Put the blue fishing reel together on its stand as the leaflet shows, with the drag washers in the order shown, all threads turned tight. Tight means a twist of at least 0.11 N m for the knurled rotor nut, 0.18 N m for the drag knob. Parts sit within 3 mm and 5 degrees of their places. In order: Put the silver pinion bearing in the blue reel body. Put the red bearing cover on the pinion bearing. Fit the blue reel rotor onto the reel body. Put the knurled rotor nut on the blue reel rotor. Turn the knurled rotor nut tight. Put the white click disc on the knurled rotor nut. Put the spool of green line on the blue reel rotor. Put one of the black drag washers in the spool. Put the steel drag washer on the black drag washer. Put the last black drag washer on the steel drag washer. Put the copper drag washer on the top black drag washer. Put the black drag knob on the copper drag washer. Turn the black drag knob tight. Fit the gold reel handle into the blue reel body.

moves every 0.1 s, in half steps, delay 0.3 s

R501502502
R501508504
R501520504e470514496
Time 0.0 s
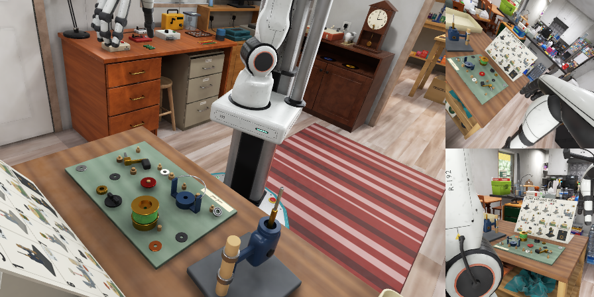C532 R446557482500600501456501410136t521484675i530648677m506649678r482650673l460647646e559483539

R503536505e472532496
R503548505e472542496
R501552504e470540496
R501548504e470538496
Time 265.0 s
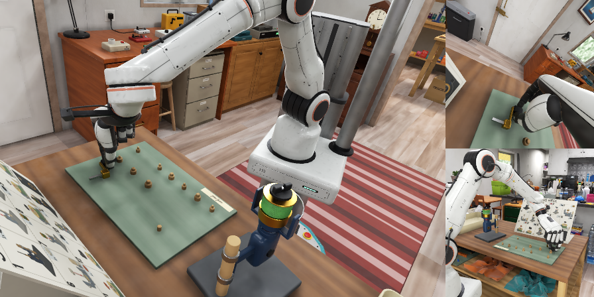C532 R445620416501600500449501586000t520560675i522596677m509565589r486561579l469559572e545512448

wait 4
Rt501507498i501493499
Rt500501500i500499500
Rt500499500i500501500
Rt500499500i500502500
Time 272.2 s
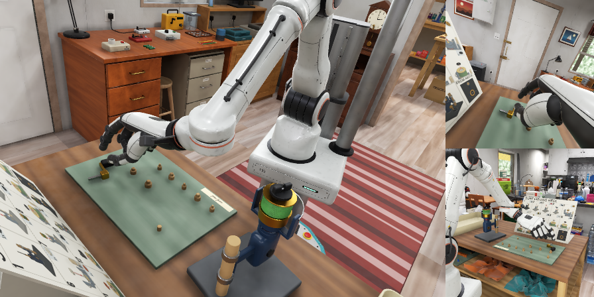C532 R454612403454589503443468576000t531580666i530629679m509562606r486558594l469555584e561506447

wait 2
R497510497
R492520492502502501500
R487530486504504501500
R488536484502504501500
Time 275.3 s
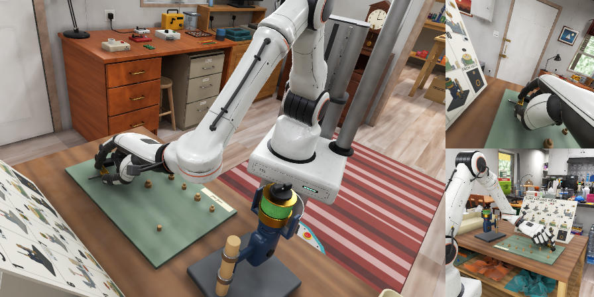C532 R451624400454589506445467577000t530576667i529626678m509562606r486558594l469555584e554512438

R498502499500508500500t500505499
R497500497502514501500t500505498
R499500498502512501500t500501499
Rt500498500
hold
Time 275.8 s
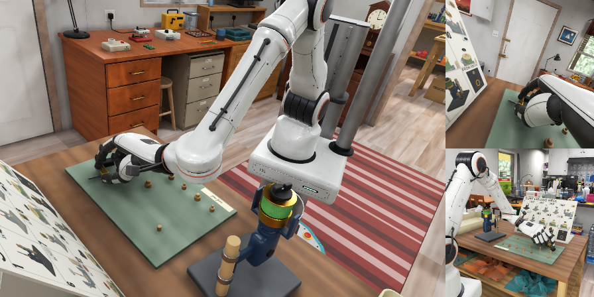C532 R450624400454589507447467578000t531580667i529626678m509562606r486558594l469555584e553513438

Rt500498500
hold
Ri500493500
Ri501489501
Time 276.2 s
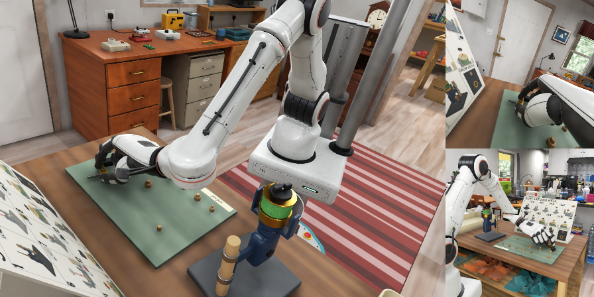C532 R450624400454588510451466581000t530580667i529626678m509562606r486558594l469555584e552515435

Ri504494502
Ri503487499
Ri502487499
Ri500488499
Rt501500500i500488498
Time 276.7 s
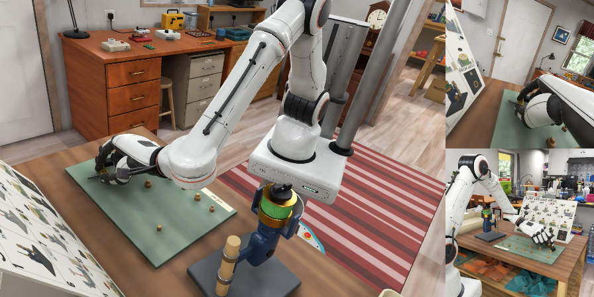C532 R450624400454588510451466581000t530580666i531617679m509562606r486558594l469555584e552515435

Rt501502500i500488499
Rt502503499
Rt500506498i499489499
hold
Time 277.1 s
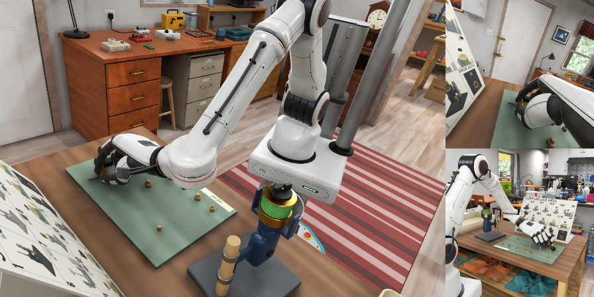C532 R450624400454588510451466581000t530578667i534610678m509562606r486558594l469555584e552515436

hold
R503490503
R503476503
R501460504
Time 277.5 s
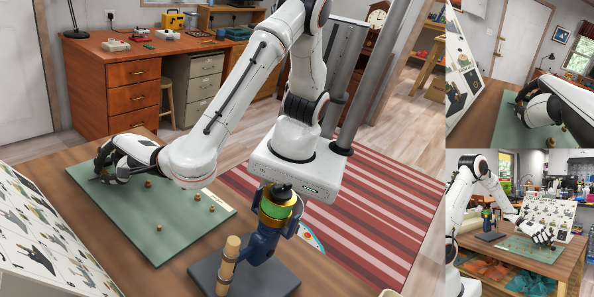C532 R450624400454588510452466581000t530578668i534610679m509562606r486558594l469555584e552515436

R500452506500498500500
R500460508506492493500
R498480506512488485500
R497490503518484480500
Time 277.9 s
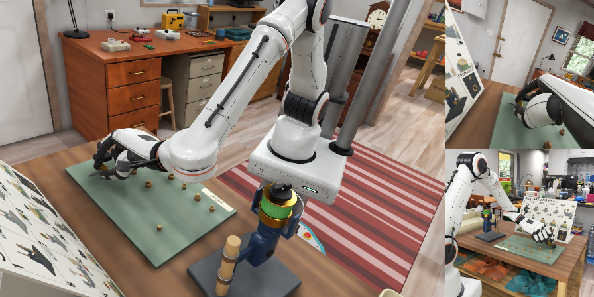C532 R450619400454588510451466581000t530577668i534609679m509562606r486558594l469555584e553513438

R497492503520480479500
R496490505520480479500
R496490505518480480500
R498492506518480480500
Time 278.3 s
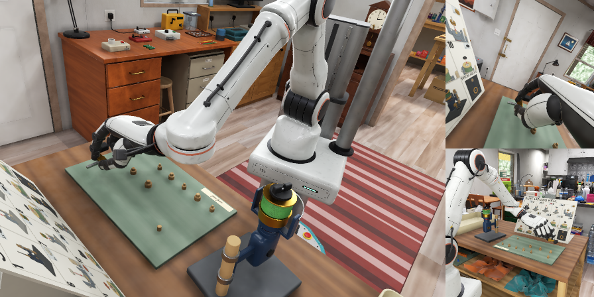C532 R449613401463592514441465573000t530577668i534609679m509562606r486558594l469555584e555510441

R498494506518480478500
R496494505518480478500
R496494505520478479500
R498494506520478479500
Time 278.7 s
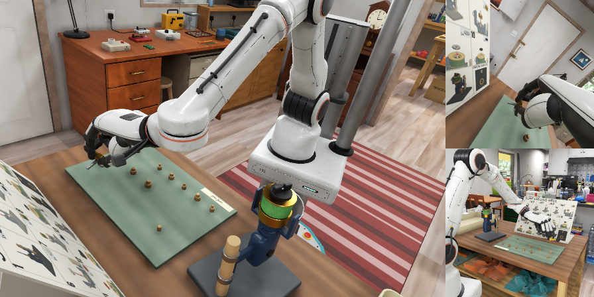C532 R449612403475594523426466558000t529577668i534609679m509562606r486558594l469555584e554510443

R498494508518480480500
R498494508518480480500
R498494506518480478500
R498496506518480478500
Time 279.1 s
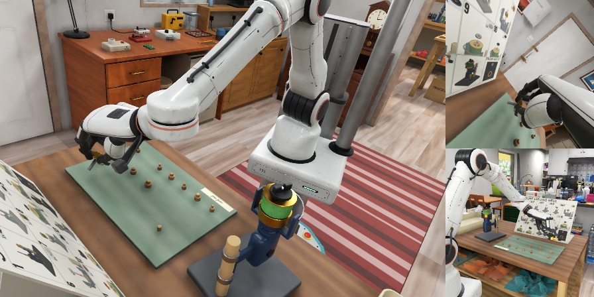C532 R448611404487593535412473540000t529577668i534609679m509562606r486558594l469555584e553510443

R498496506518480478500
R500498506518480478500
R498496506518480480500
R498496508520480481500
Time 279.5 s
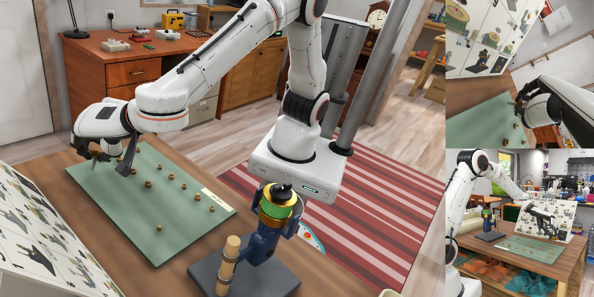C532 R447609406496588547404484523000t529577668i534609679m509562606r486558594l469555584e551511443

R500496508520480479500
R500498506518480478500
R500498506518480478500
R500500506518480478500
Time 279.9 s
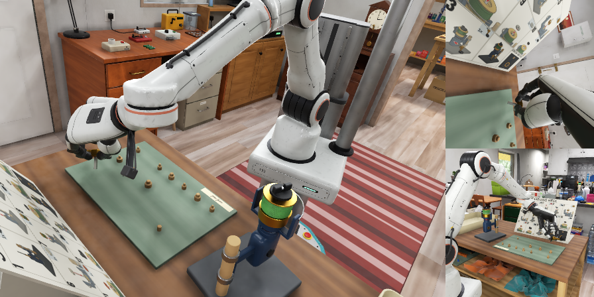C532 R447608408503580560400498507000t529577668i534609679m509562606r486558594l469555584e549513442

R500502506518480478500
R501500504518480478500
R503502505520480479500
R503502505520480479500
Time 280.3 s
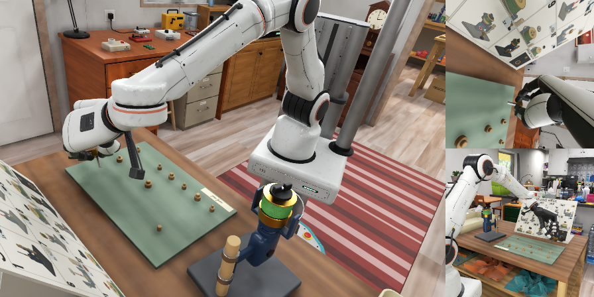C532 R446607410506570572402516493000t529577668i534609679m509562606r486558594l469555584e546515440

R503502505518480478500
R503504505516482480500
R503504505515482481500
R503504505514486485500
